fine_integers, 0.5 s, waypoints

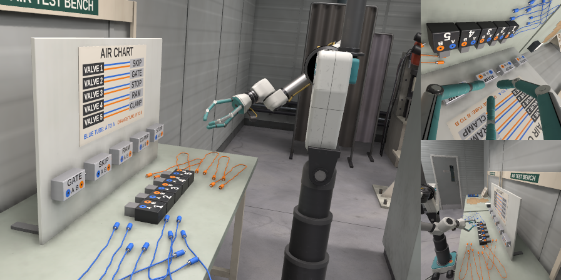R 424 -284 259, 61 66 -44, 2 54 84, 25, tips 0 -19 200, 16 10 200, -16 10 200. Base. Camera 81 1217 607, 21 -94 -26, -97 -24 7
42386,-28383,25885,4456,22288,12095,2506,0,-1885,19978,1645,967,19976,-1622,962,19977,0,0,0

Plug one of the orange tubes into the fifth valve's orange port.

54849,-28852,14138,1639,24602,5009,2540,0,-1903,19983,1664,984,19983,-1644,972,19984,-1,7,0
